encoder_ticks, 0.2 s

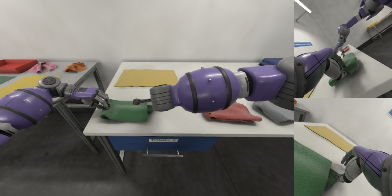R joints 132 28 -109 114 34 -80 104, 586 -43 824, 27 -2 -96, 96 -9 27, 39, tips 18 20 124, 21 75 125, 4 74 125, -12 75 122. L joints 83 50 -39 74 130 -83 -80, 536 201 834, 0 -55 -84, 0 84 -55, 4, tips 14 -40 123, 22 -58 125, 4 -59 126, -13 -54 122. Torso joints 278. Base. Head 0 40. Camera 209 0 1170, 76 0 -65, 0 -100 0
3549,2370,805,3346,2439,1141,3234,39,18,20,124,21,75,125,4,74,125,-12,75,122,2994,2622,1604,2894,3526,1106,1138,4,14,-40,123,22,-58,125,4,-59,126,-13,-54,122,278,0,0,2048,2049,2505

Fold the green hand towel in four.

3547,2389,801,3345,2432,1154,3223,41,14,18,125,21,75,125,4,74,125,-12,75,122,2995,2622,1604,2893,3525,1106,1139,0,17,-58,115,20,-47,121,4,-52,123,-13,-54,122,278,0,0,2048,2049,2505
